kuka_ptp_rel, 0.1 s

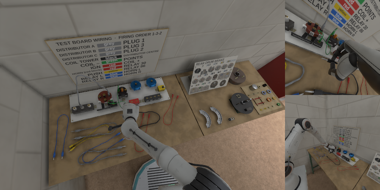R joints -39 37 102 -86 33 100, 647 347 61, 11 -3 -99, 99 -5 11, 0, tips 22 53 153, 27 80 156, 9 64 89, -15 60 80, -31 60 73. Torso joints 539. Base. Camera 360 365 989, 43 -14 -89, -9 -99 11

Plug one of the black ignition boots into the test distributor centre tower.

PTP_REL {A1 -1.49, A2 0.72, A3 -2.00, A4 -2.45, A5 2.58, A6 -5.02}
